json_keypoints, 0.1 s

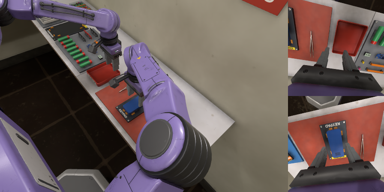R 503 22 853, -1 0 -100, 9 100 0, 60. L 545 227 865, 0 0 -100, 8 100 0, 44. Base. Camera 215 -264 1406, 46 39 -80, 71 -70 6
{"right": {"points": [503.9, 22.7, 972.6, 499.6, -17.5, 852.7, 506.6, 62.2, 852.5]}, "left": {"points": [545.4, 227.2, 985.3, 547.9, 258.6, 865.2, 542.8, 195.2, 865.3]}, "base": [0.0, 0.0, 0.000]}

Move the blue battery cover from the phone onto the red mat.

{"right": {"points": [503.6, 22.5, 969.8, 499.9, -17.5, 849.9, 506.9, 62.2, 849.8]}, "left": {"points": [546.3, 225.2, 984.1, 548.7, 256.5, 864.0, 543.6, 193.2, 864.1]}, "base": [-0.1, 0.0, 0.000]}
